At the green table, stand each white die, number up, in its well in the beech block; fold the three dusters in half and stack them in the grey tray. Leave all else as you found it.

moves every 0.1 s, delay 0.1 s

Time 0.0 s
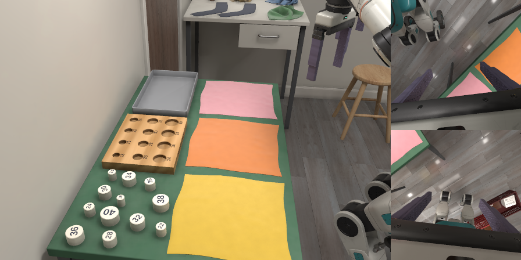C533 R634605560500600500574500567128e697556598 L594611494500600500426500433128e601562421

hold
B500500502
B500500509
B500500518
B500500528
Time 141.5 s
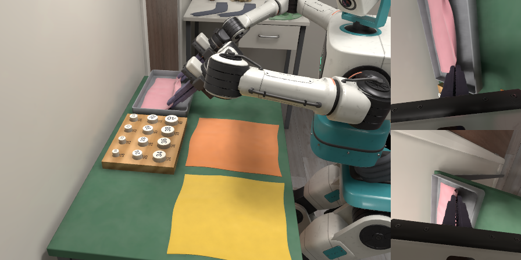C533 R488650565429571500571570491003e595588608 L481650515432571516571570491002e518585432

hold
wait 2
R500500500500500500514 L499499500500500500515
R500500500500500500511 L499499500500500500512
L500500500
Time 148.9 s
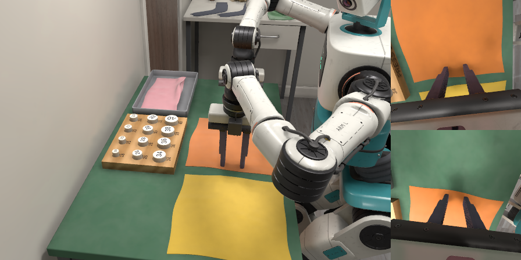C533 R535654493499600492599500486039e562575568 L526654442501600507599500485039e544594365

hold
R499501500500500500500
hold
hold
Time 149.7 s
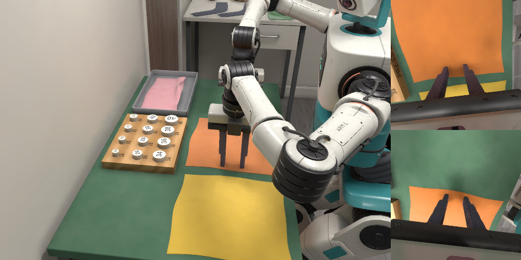C533 R535654493499600492599500485039e562575568 L526654442501600507599500485033e544594365

L501504500500500500492
R500501500500500500492
L500504500500500499492
R500502500500500499492
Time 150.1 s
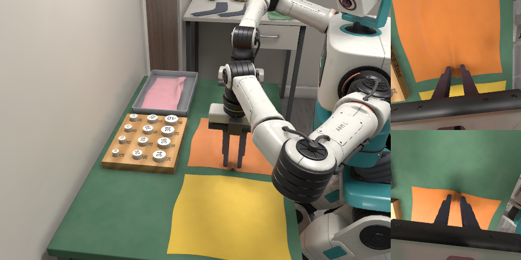C533 R535654493499600492599500485024e562575568 L527654442501600507599500485018e544594365

L500504500501500500492
R500502500500500500493
L501504499500500499496
R500502500500500500497
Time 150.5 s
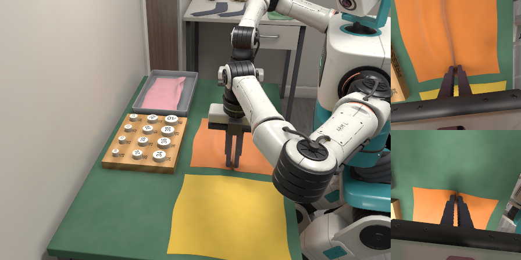C533 R535654493499600492599500485008e562575568 L527654442501600507599500485003e545594365

L500503499500500500497
R500502500500500500497
L500504499
hold
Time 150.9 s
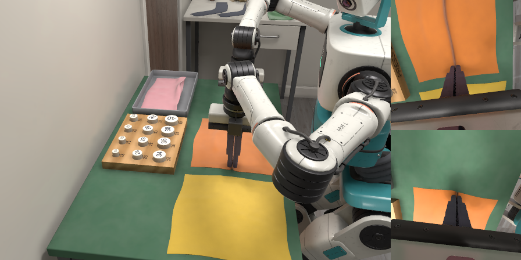C533 R535654493499600492599500485002e562575568 L526654442501600507599501485002e545594365

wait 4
L500503499
hold
hold
hold
R500500500500501499500 L500501499500501499500
R500498500 L500498499
R499492500 L500493500
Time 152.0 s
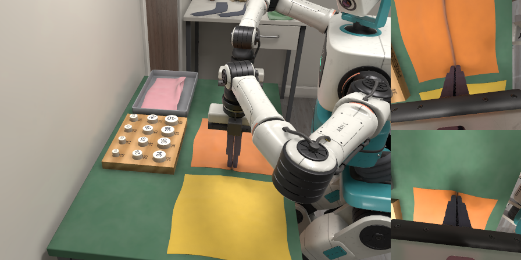C533 R535654493499600492599499484002e562575568 L526654442502600508599500484002e545594365

R499486500 L500487500
R500482500 L500482500
R500480500 L500479500
R500477500 L500477500
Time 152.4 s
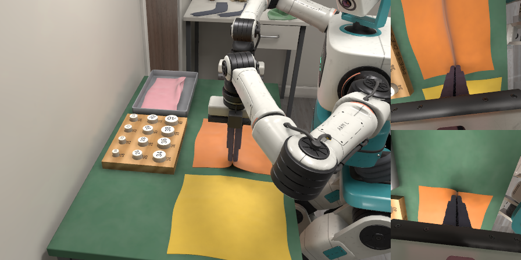C533 R535646493499600492599500484002e563572568 L527646442502600508599500484002e544592365

R500475500 L499475500
R500473500 L500473500
R500472500 L500472500
R500472500 L499472501
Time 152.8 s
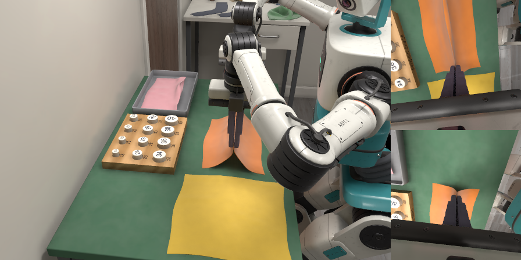C533 R535634493499600492599500484002e565567568 L526634442501600508599500484002e543589367

R500472500 L499473501
R500473500 L500473500e497486506
R500475500 L501474500
R500477502 L501477502
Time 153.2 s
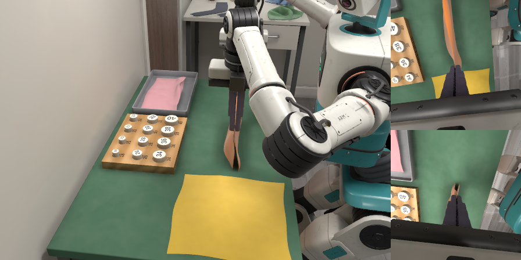C533 R535622493499600492599500484002e567562566 L526622442502600508599500484002e541584370

R500479505 L500479505
R501481510 L500482509
R501485513 L501485513
R500490517 L501490517
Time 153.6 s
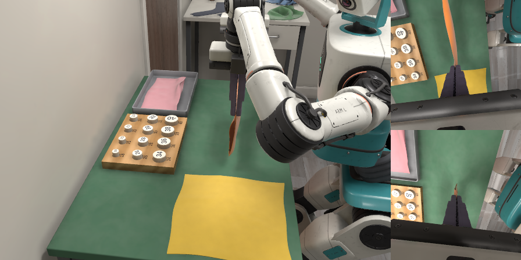C533 R535614497499600492599500484002e569559568 L527614446502600507599499484002e538579374

R498494521500500500500e510498515 L499494521500500501500e492486516
R494497525500500502500 L495497525500500502500e493483517
R491499528501499503500 L492499528501500503500e491487519
R487501531501499503500 L488501530501499503500e489490522
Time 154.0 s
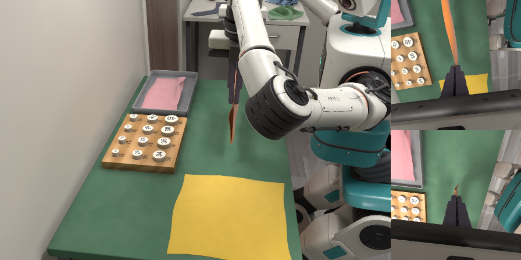C533 R533612508497600492599502485002e574559576 L525612457499600507599502484002e534573383

R484501533501500504500 L485501532501499504500
R481500535501500505500 L482500535501500505500
R479500536501499505500 L480500536501500506500
R477501537501499506500 L477501537502499507500
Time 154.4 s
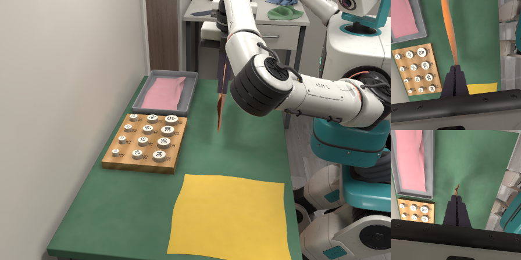C533 R524612523490599493599509486002e578562584 L517612472493599508599508485002e528570396

R475501538502500506500 L475501538502499507500
R473500538502500507500 L474500538502500507500
R471500537501500507500 L473500537502500508500
R470500536501500508500 L471500537502499508500
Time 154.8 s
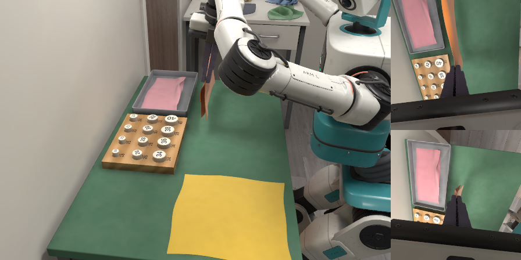C533 R512612540481598494597518486002e581566590 L506613488483598510597518486002e524568410

R470500535502499508500 L470501535501499508500
R470500533502499508500 L470501533501500508500
R470501531501500507500e503504505 L470500532502500508500e501496527
R469501529501500508500 L469500529502500508500
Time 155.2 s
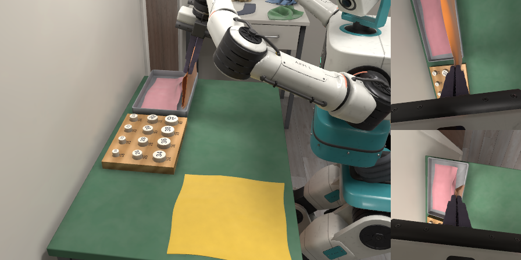C533 R499613554471595496595529488002e582569593 L493613503473596511595528487002e523567424

R469499526501500508500 L469499526502500509500
R471500522501500507500 L470500522502500508500
R472500518501500507500 L472500518501500507500
R473500513501500507500 L473500513501500507500
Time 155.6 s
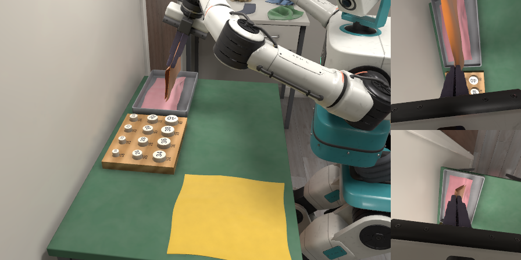C533 R486613564461592497592539488002e580572593 L480613513463592512592538488002e524567434

R474500509501500506500 L474500509501500507500
R477500505501500506500 L476500506501500506500
R480500503501500505500 L480500504501500505500
R483499502501500504500 L483500502501500504500
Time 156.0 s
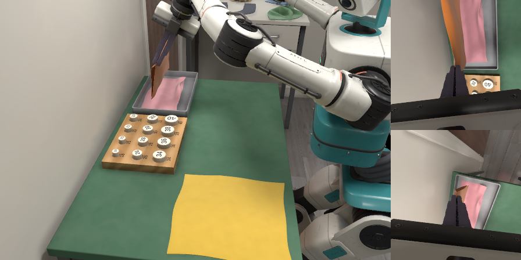C533 R476613567454589497588546489002e577573590 L470613516455589513588546488002e524568438

R486500501501500504500 L486500501501500503500
R490500501 L490500501501500502500
R494500501 L495500501500500502500
R497499500500500501500 L498500501
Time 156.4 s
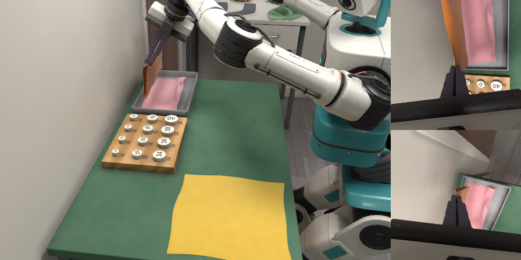C533 R471613568451587498587549490002e574574588 L465613517452587514586549489002e524569439

hold
hold
hold
hold
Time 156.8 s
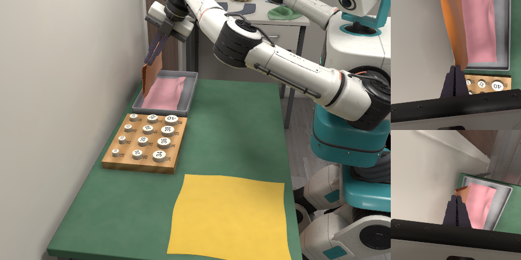C533 R471613568450587498586549490002e575574588 L465613517452587513586549489002e524569439

hold
hold
hold
hold
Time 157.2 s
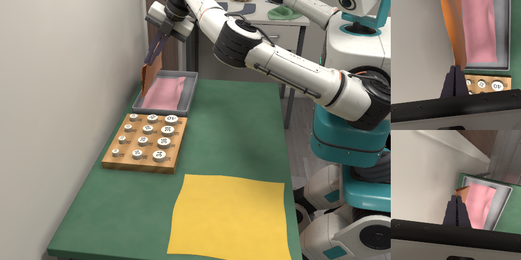C533 R471613568450587498586549490002e575574588 L465613517452587513586549489002e524569439

hold
hold
hold
hold
